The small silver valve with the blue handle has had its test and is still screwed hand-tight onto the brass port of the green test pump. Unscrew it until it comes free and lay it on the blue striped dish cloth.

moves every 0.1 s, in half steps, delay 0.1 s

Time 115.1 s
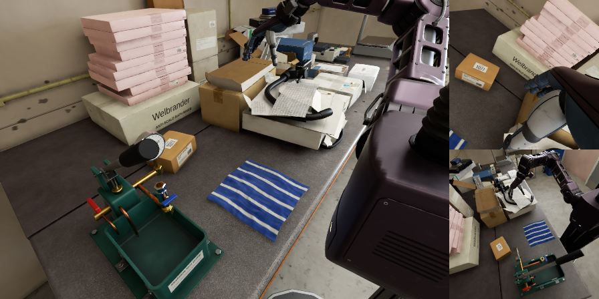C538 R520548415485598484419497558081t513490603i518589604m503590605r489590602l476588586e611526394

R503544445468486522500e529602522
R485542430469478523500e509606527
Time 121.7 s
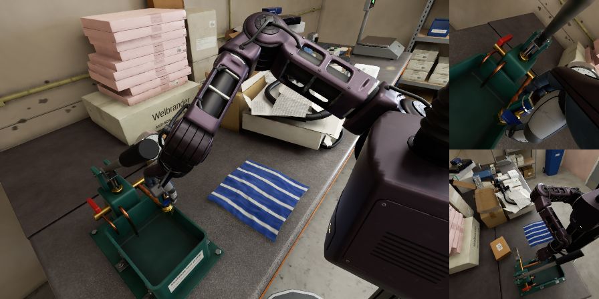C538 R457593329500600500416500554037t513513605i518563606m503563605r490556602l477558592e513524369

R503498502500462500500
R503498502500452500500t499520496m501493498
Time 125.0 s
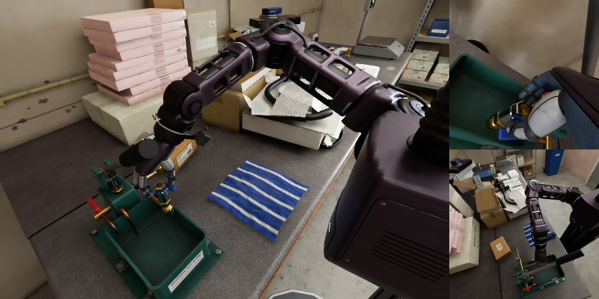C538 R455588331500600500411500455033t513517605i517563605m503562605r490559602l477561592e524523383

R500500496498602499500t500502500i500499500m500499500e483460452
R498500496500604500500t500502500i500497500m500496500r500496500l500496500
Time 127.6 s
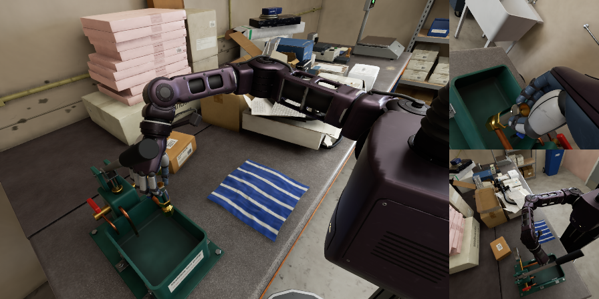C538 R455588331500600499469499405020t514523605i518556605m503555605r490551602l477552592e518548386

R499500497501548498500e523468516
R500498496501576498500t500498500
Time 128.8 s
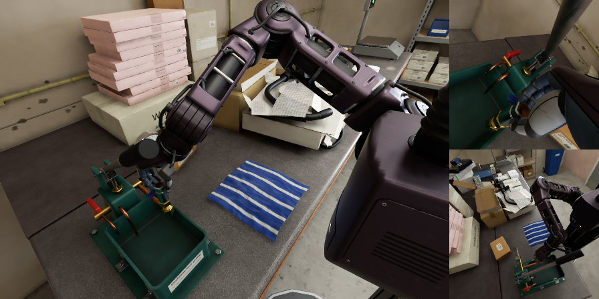C538 R455588331500600500410500544020t512523605i518556605m503556605r490555602l476557592e517519370

R501500498500522500500i500496500m500501500r500495500l500494500
R501500498500506500500t501504499i499500500m500500499r500498500l500498500
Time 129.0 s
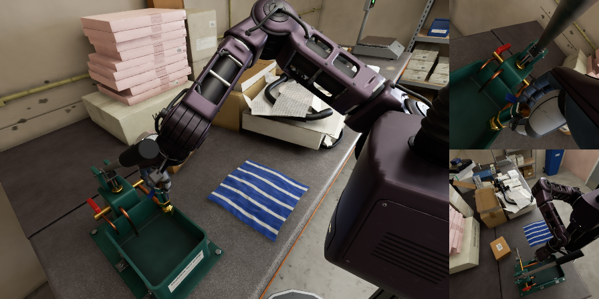C538 R455588331500600500414500552020t512522605i518555605m503555605r490551602l477553592e516518368

R501500498500494500500t501511497i500498499m500498499
R502500497500474500500t501512497i500497499
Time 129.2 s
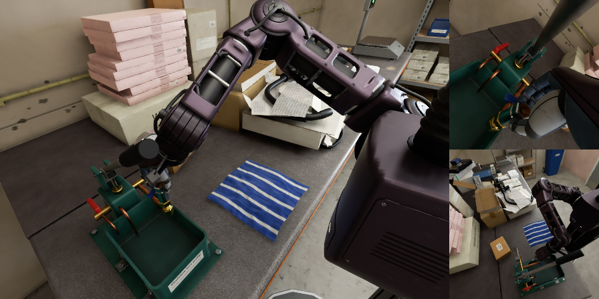C538 R455588331500600500414500551019t512523604i517555605m503555605r490551602l477553592e516519368

R501500498500452500500t501508498e520504533
R501500498500424500500t501508498i500495499
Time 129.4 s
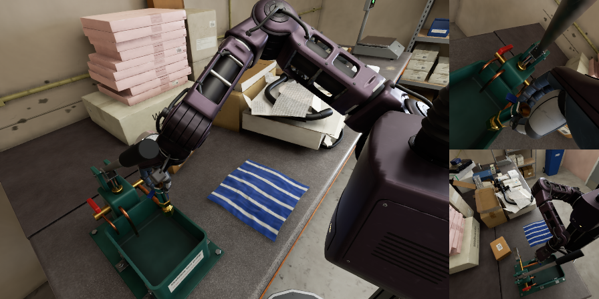C538 R455588331500600500408500538018t513525604i518556605m503555605r490551602l476553592e517519371

R501500498500404500500
R501500498500394500500t500509498m501497499r500499500l500499500
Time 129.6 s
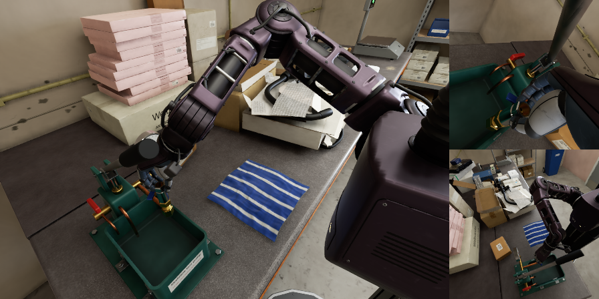C538 R455588331500600500400500509018t513525604i518556605m503555605r490552602l477553592e521521377

R501498498500396500500i500494498
R499498497500400500500t500510497
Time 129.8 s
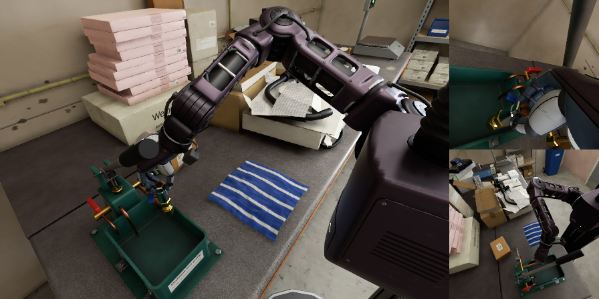C538 R455588331501600500406501467018t513525604i518555605m503555605r490551602l476552592e523525383

R500500496499400502500t499512497i499492498m500496499
R500500496499400502500t500513496
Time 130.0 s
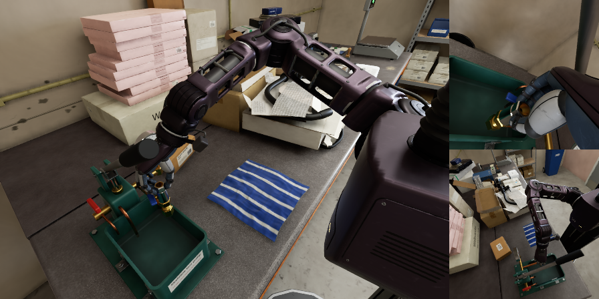C538 R455588331501600500417500445017t513525604i518555605m503554605r490551602l476552592e524532387

R502500497499398502500
R500500496502406501500
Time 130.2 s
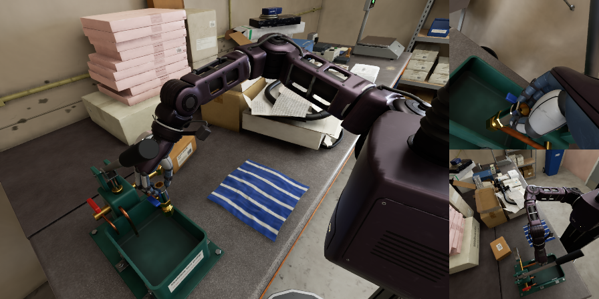C538 R455588331501600499439500421017t513525604i517555605m503554605r490551602l476552592e522541389

R500500496502424501500
R500498496502450501500
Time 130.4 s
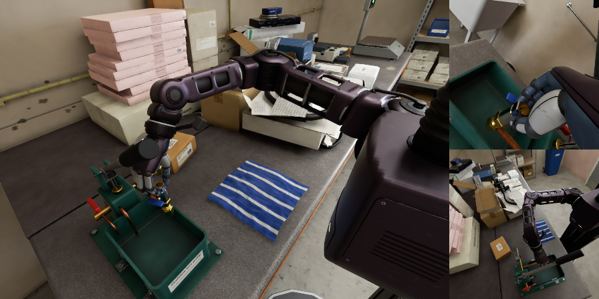C538 R455588331500600499462499407017t513525604i517555605m503554605r490551602l476552592e518547387

R502498497500474500500
hold
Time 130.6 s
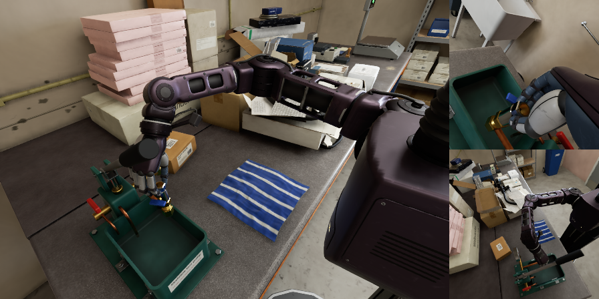C538 R455588331500600499472499404017t513525604i517555605m503554605r490551602l476552592e517548386

hold
Rt499513496m501496498
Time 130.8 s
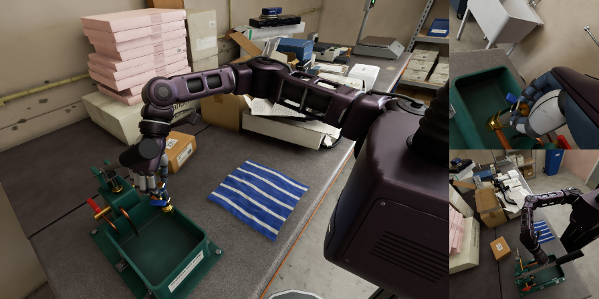C538 R455588331500600499473499404017t513525604i517555605m503554605r490551602l476552592e517548386

Rt499510497i500494498m501497498
R500500496502504501500t500504499i500498499m500499499
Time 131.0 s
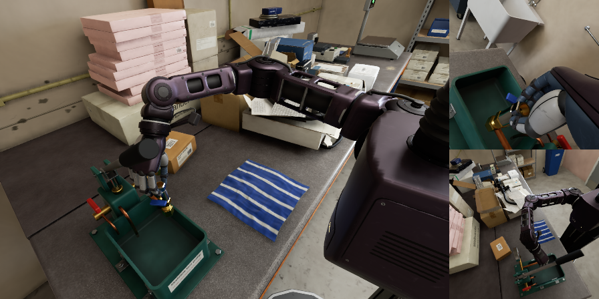C538 R455588331500600499473499404017t513525604i517555605m503555605r490551602l476552592e517548386

R500500496502508501500t501499500i500501500m500501500r500501500l500501500
R500498496500518500500t501497500i500503500m500503500r500503500l500503500
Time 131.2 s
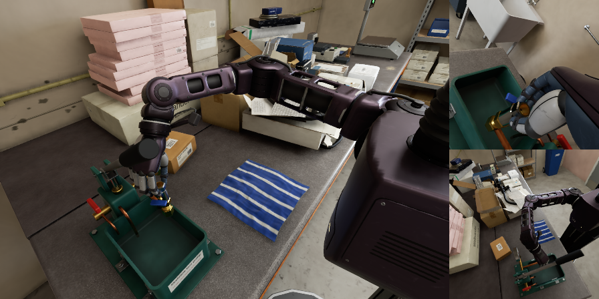C538 R455588331500600499471499404019t513524604i517556605m503555605r490551602l476552592e517548386

R500498496500530500500t501497500i500504500m500504500r500504500l500504500e514480511
R500500496501556498500i500503500
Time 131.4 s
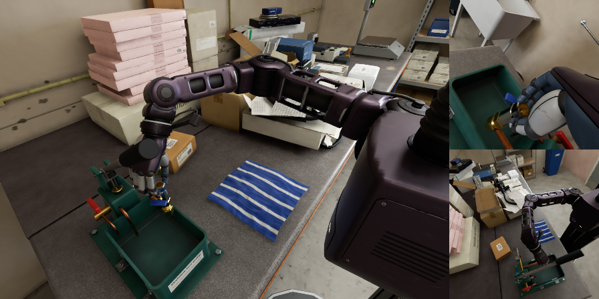C538 R455588331500600500459500409024t513521604i517558605m503558605r490554602l476555592e518547387

R502500497503582499500i500501500
R502498497500596500500i500499500e531414503
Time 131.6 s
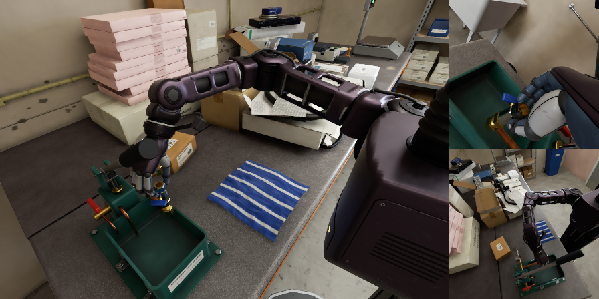C538 R455588331501600500440501420026t513521604i517559605m503559605r490555602l476556592e521541388

R502498497499598502500
R500500496500598500500t500499500r500505500l500506500
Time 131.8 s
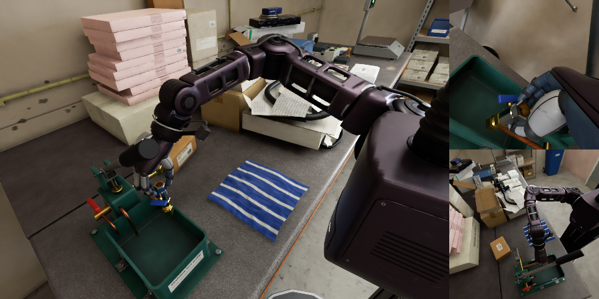C538 R455588331500600500418500443025t513521604i517558605m503559605r490555602l476556592e524532387

R499500494500598500500i500500501
R498498496500602500500
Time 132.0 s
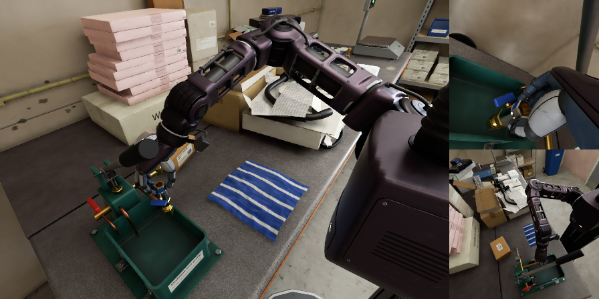C538 R455588331501600501404501472026t513520604i517558605m503559605r490558602l476560592e523524383

R498498496499608502500
R498498496499604502500t499504500i500493499m500496500r500494500l501495500e467468428
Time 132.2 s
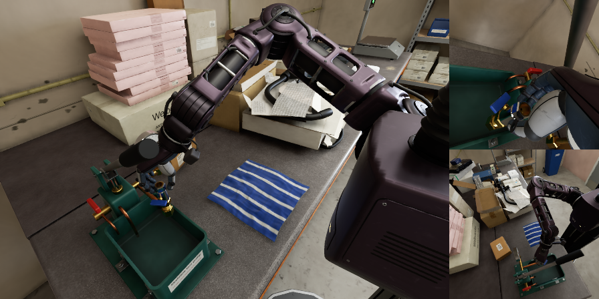C538 R455588331500600500401500515026t513520604i517558606m503559605r490559602l476562592e521520377

R499498497499588502500r500494500
R499498497500564500500t499504500i500494499r500494500l500495500
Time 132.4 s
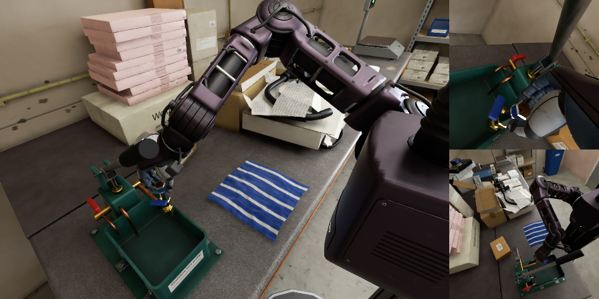C538 R455588331500600500407500537021t513522604i518555605m503556605r490555603l477558592e518518370

R501500498500538500500t500499500i500499500m500496500r500494500l500495500
Rm500496501r500494500l500495500
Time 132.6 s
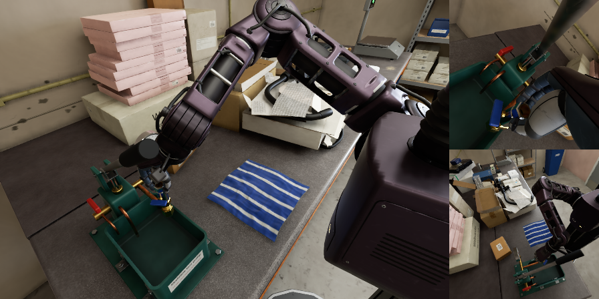C538 R455588331500600500414500550020t512522604i518555606m503555605r490552603l477556592e516517367

R503500499500502500500t501501500i500498500m500501501r500497500l500495500
R504500498500488500500t501508498i500495498m500500499
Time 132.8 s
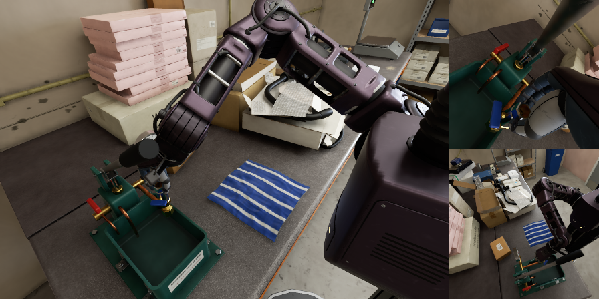C538 R455588331500600500414500552021t513521604i518555606m503554606r490549603l477552592e516517367

R504500498500468500500t501514497i499492498m500498498
R504500498500444500500t501511498e522506541
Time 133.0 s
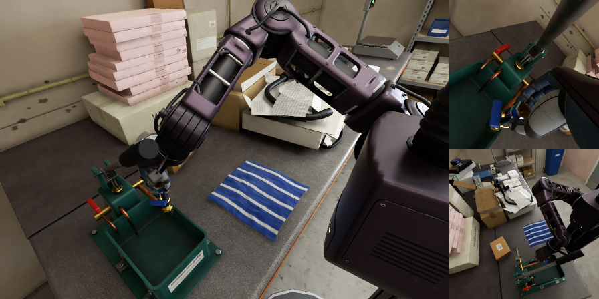C538 R455588331500600500410500544018t513524604i518555605m503555605r490549603l477551592e517518369

R503498499500418500500t500509498
R502498501500400500500t499510497i500492498m501497499
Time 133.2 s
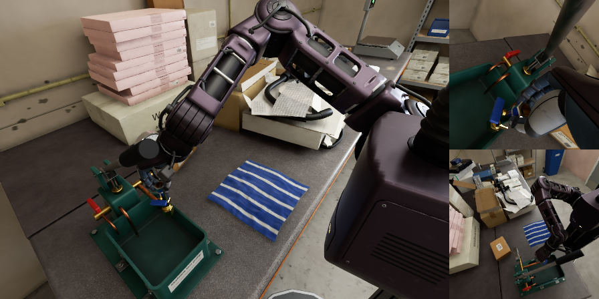C538 R455588330500600500402500521017t514525604i517554606m503555605r490549603l477551592e520519374

R502500501500394500500t498511496i500491497
R502500501500398500500
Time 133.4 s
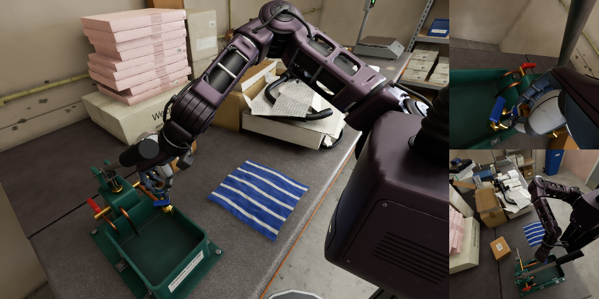C538 R455588331501600500401501486016t514525604i518554606m503555605r490549603l477551592e523523381

R500500500499402502500
R500500500499402502500
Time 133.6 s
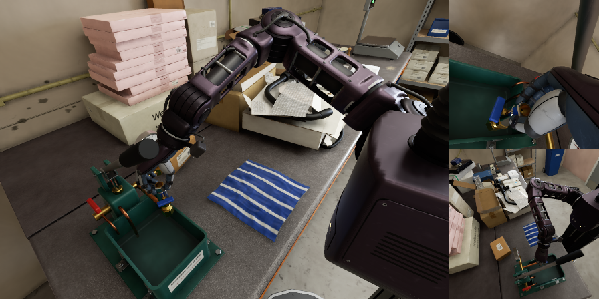C538 R455588331501600500411501455016t514525604i518554605m504555605r490549603l477551592e524528385

R500498500500402500500
R500496500500400500500
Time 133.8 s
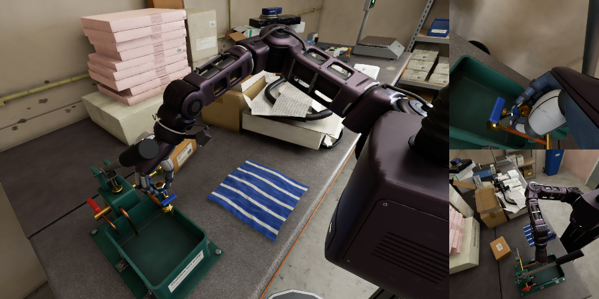C538 R455588331500600501429500429016t513525604i518553605m504555605r490549603l477551592e523536388

R499496497498410499500
R499494497497428501500
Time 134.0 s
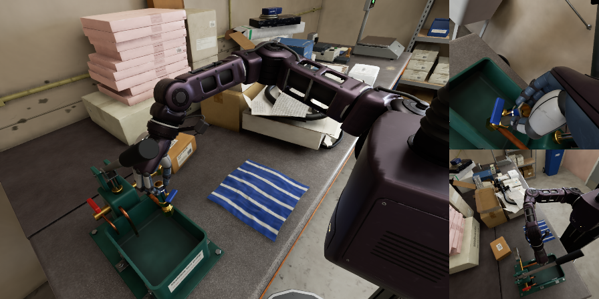C538 R455587331501600500455500411016t512525604i518553605m504555605r490549603l477551592e520544388

R502494497499456502500
hold
